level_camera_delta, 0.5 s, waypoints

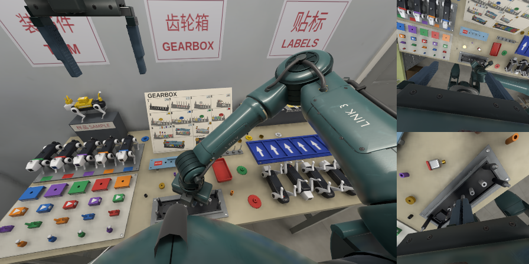R -19 480 180, 0 100 0, 93 0 -38, 4. L -169 76 266, 0 100 0, 99 0 14, 110. Base. Head -8 42. Camera 538, 0 67 74, 100 0 0

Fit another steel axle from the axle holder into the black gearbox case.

R501499500500500500510 L500500501 B500500500 E500499
